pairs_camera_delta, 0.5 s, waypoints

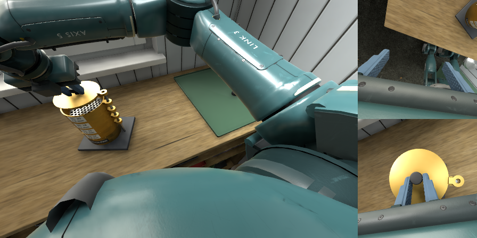R -298 -80 379, -14 17 97, 96 -20 18, 23. L -466 53 105, 0 64 77, 86 -39 32, 110. Base. Head -31 51. Camera 1271, 0 -64 -77

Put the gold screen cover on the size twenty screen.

R: position x=+1 y=+10 z=+11 rotation rx=+0.1 ry=+0.0 rz=+0.0 grip=-22 | L: position x=+0 y=+0 z=+0 | base forward=+0 left=+0 turn_left=+0.0
